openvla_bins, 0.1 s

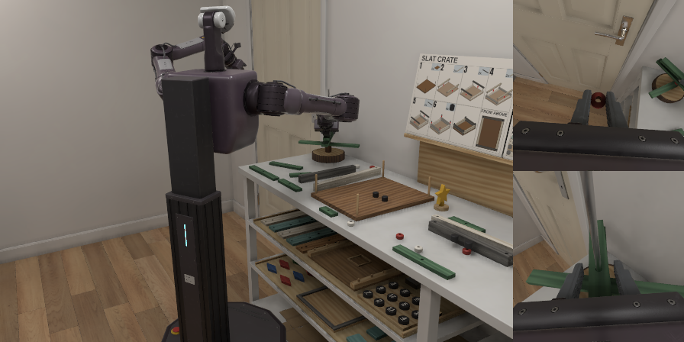R 345 -191 2288, 21 20 96, 97 3 -22, 44. L -49 -470 2403, 59 52 61, 60 22 -77, 21. Base. Camera 668, -4 -95 -30

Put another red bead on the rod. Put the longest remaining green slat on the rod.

126 125 121 128 128 128 102 128 128 128 128 128 128 0 128 128 128
